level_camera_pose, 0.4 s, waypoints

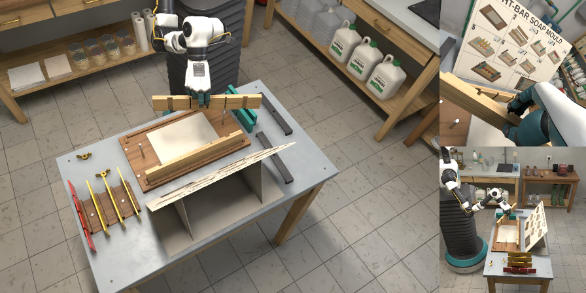R -24 789 717, -1 100 1, 7 1 -100, 9, tips 15 34 124, 24 58 126, 6 59 125, -10 42 56, -22 42 51. Base. Camera 970, 3 83 56, 100 -4 0
R494697429499600501507501400009t500500500i500500500m500500500r500500500l500500500 B500500500

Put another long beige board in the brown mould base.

R494697429500600501506501400000t502523490i497486495m500489495l501498501 B457430546
